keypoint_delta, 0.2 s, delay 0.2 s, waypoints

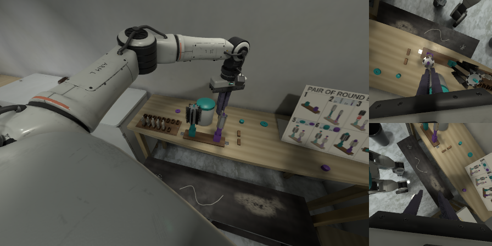R 437 248 52, -16 96 24, 84 0 55, 51. L 166 386 454, 0 100 0, -98 0 -22, 6. Base. Head 38 46. Camera 576, 0 72 70, 100 0 0

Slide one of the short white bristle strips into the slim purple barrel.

R500500499500500500500500500 L500514500506500501494500499 B500500500 E499500
